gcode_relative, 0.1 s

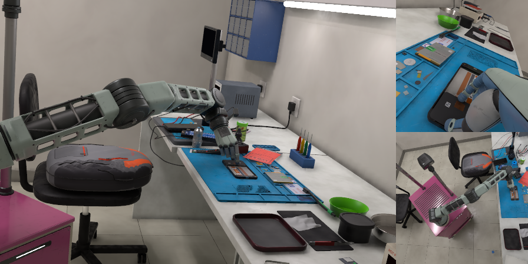R 634 724 23, 27 25 -93, 72 -70 2, 20, tips 13 16 105, 13 61 105, 6 37 57, -9 34 50, -18 34 45. Camera 1318 -752 521, -48 84 -25, 85 52 13

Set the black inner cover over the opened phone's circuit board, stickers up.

G91 G1 X0.1 Y-0.1 Z0.0 A0.0 B0.0 C0.0 S4.8
M100 (thumb) 0.6 -1.5 -0.1
M100 (index) 0.3 1.0 -0.2
M100 (middle) 0.0 0.0 1.4
M100 (little) -0.4 0.0 1.1
